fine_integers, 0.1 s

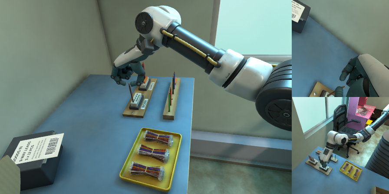R 606 -292 112, 7 3 -100, 94 34 8, 5, tips 18 33 106, 18 61 108, 7 44 74, -10 41 66, -22 39 59. Camera 259 66 415, 50 -64 -58, -82 -56 -10
60556,-29205,11204,17773,25377,976,490,1775,3265,10621,1813,6140,10830,656,4370,7395,-1008,4055,6642,-2158,3909,5928

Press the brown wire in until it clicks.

60543,-29221,11200,17776,25393,985,478,1770,3269,10621,1795,6176,10815,654,4377,7411,-1012,4058,6642,-2082,3916,5886
